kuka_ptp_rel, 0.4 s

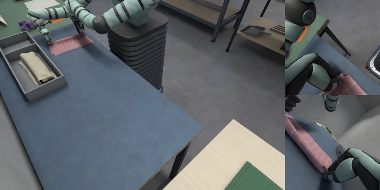R joints 38 27 0 68 121 -110 -42, 530 -202 22, 3 40 -92, 8 91 40, 0, tips 14 28 106, 15 39 104, 3 38 105. L joints 74 -3 -69 79 91 -95 25, 322 -185 21, 3 35 -94, 8 93 35, 0, tips 13 -25 104, 17 -36 103, 4 -35 104. Torso joints 260. Base. Camera 737 949 679, -43 -50 -75, -76 65 0

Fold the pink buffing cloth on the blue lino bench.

R: PTP_REL {A1 -0.03, A2 0.22, A3 0.14, A4 -0.17, A5 0.31, A6 -0.25, A7 -0.10}
R: GRIP(18.1)
R: SET_thumb({thumb_x -1.4, thumb_y -23.9, thumb_z 5.6})
R: SET_index({index_x 1.3, index_y 25.4, index_z 5.3})
R: SET_middle({middle_x -0.6, middle_y 22.8, middle_z 2.5})
L: PTP_REL {A1 0.51, A2 -0.31, A3 -0.32, A4 -0.58, A5 0.18, A6 0.52, A7 -0.13}
L: GRIP(18.2)
L: SET_thumb({thumb_x -1.7, thumb_y 14.8, thumb_z 5.0})
L: SET_index({index_x 1.5, index_y -27.2, index_z 5.7})
L: SET_middle({middle_x -0.3, middle_y -19.4, middle_z 2.4})
